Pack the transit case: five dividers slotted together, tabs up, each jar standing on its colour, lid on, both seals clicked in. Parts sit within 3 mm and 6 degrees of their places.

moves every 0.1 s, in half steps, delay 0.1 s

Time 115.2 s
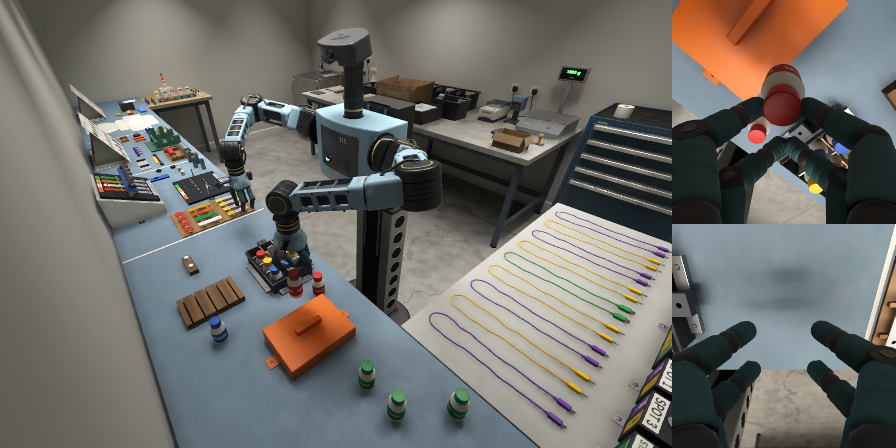C535 R403656509500600500438500579041t519471631i519529631m481528631r481472631e410584583 L463646409500600499401500512023t519518631i519479631m481496631r481507631e536576391

L434500653e376482543
L433502655e375486554
L436502654
L436500654
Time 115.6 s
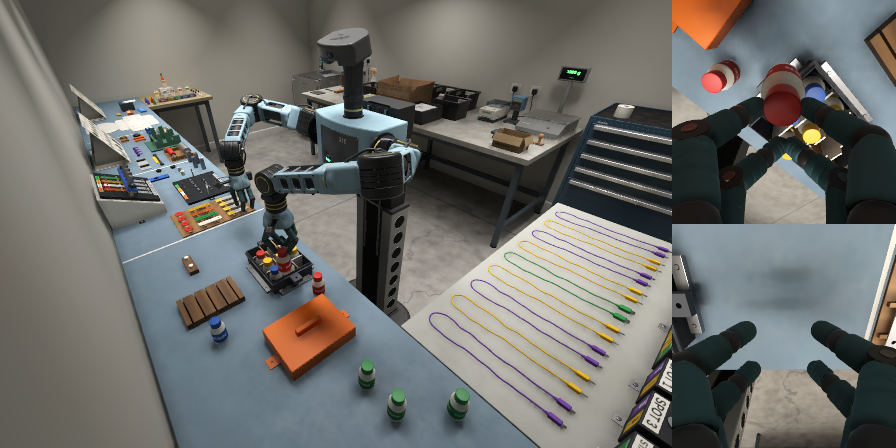C535 R403656509500600500438500579041t519471631i519529631m481528631r481472631e410584583 L452646433500600499401500512023t519518631i519479631m481496631r481507631e517572397

L440502647
L447504632
L457512604
L473520567
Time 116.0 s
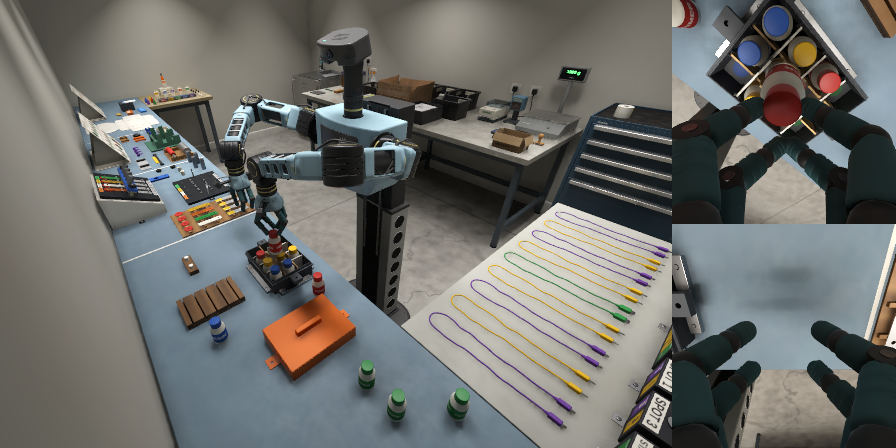C535 R403656509500600500438500579041t519471631i519529631m481528631r481472631e410584583 L441647459501600499401501512023t519518631i519479631m481496631r481507631e495572412

L486522538501500502500
L497516516
hold
hold
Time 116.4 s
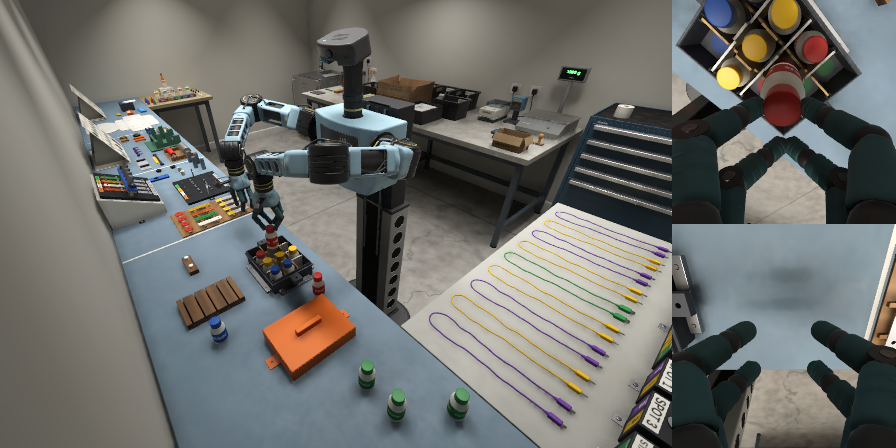C535 R403656509500600500438500579041t519471631i519529631m481528631r481472631e410584583 L438650465500600500401500512023t519518631i519479631m481496631r481507631e492574415

hold
hold
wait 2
L505498497
hold
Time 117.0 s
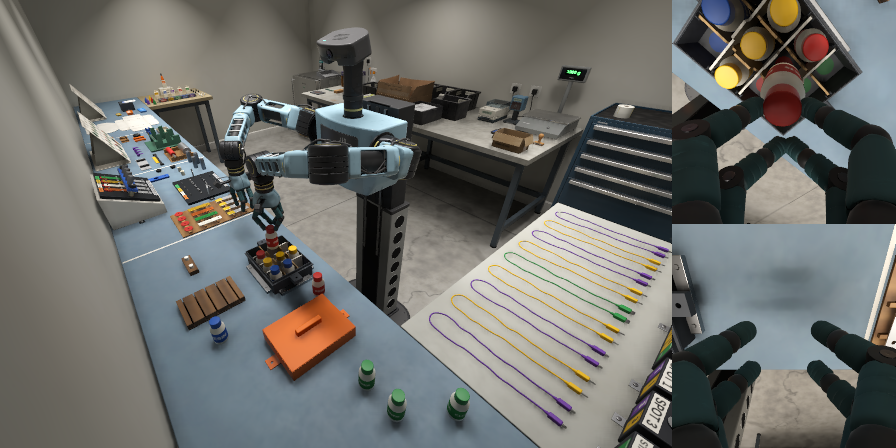C535 R403656509500600500438500579041t519471631i519529631m481528631r481472631e410584583 L438650465500600500401500512023t519518631i519479631m481496631r481507631e492574415

hold
hold
hold
L500508500
L498518499
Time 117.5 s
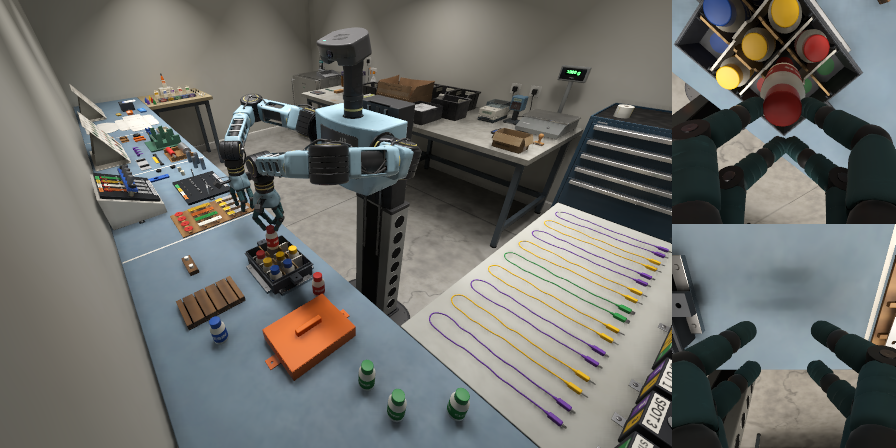C535 R403656509500600500438500579041t519471631i519529631m481528631r481472631e410584583 L438650465500600500401500512023t519518631i519479631m481496631r481507631e492574415

L500536500
L500550500
L502558501
L504562501
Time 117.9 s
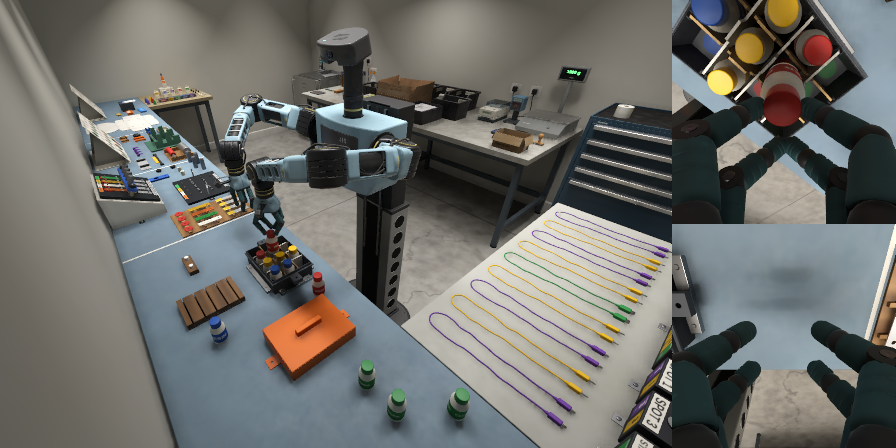C535 R403656509500600500438500579041t519471631i519529631m481528631r481472631e410584583 L438656465500600500401500512023t519518631i519479631m481496631r481507631e491577415

L504562499
L504562499
L502552499
L502542501
